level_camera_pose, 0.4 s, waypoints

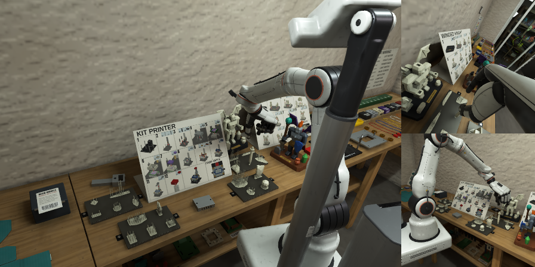R 297 673 1174, -7 98 18, 84 -4 55, 22, tips 22 36 176, 22 98 178, 9 62 105, -14 57 94, -31 55 85. Base. Camera 853, 3 51 86, 100 -6 0
R574668543493598518584496555022t500500500i500500500m500500500r500500500l500500500 B500500500

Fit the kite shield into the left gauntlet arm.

R579678516495598518586495551022t500499500i500499500r500500499
